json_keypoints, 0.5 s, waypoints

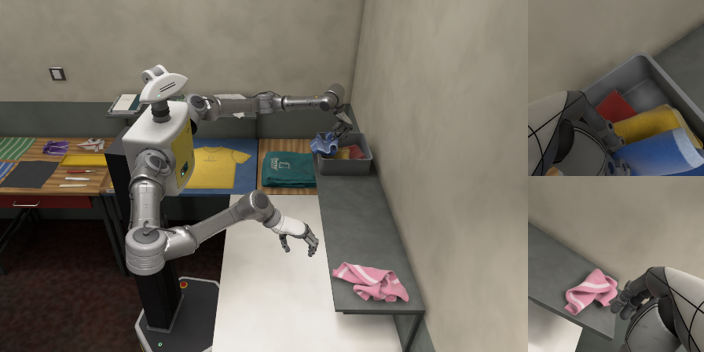R 615 -336 496, 18 0 -98, 98 1 18, 59, tips 12 13 134, 24 88 136, 6 89 135, -11 89 131. L 726 428 453, -34 -8 -94, -92 -20 35, 2, tips 16 -35 135, 25 -53 135, 9 -55 137, -11 -51 132. Base. Camera 649 -1256 1485, -13 79 -61, 99 16 0
{"right": {"points": [593.8, -335.6, 614.1, 576.4, -336.4, 489.0, 654.0, -335.6, 503.1], "thumb": [12.5, 13.3, 133.9], "index": [24.5, 88.1, 135.6], "middle": [6.3, 88.6, 135.2], "ring": [-11.4, 89.1, 131.3]}, "left": {"points": [766.9, 437.3, 565.3, 716.1, 425.5, 456.6, 736.5, 430.0, 448.9], "thumb": [15.9, -35.1, 135.3], "index": [25.1, -52.7, 135.2], "middle": [9.2, -54.5, 136.6], "ring": [-11.3, -51.0, 131.8]}, "base": [0.0, 0.0, 0.000]}

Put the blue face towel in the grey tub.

{"right": {"points": [593.8, -335.7, 614.0, 576.5, -336.3, 488.9, 654.2, -335.6, 503.0], "thumb": [11.9, 13.2, 133.8], "index": [24.5, 88.3, 135.6], "middle": [6.2, 88.7, 135.1], "ring": [-11.4, 89.2, 131.3]}, "left": {"points": [793.1, 440.5, 554.5, 746.0, 431.5, 444.0, 764.7, 435.1, 437.6], "thumb": [21.0, -72.4, 118.9], "index": [19.7, -33.8, 125.9], "middle": [5.5, -41.7, 129.7], "ring": [-11.3, -51.5, 131.6]}, "base": [0.2, 0.0, 0.000]}
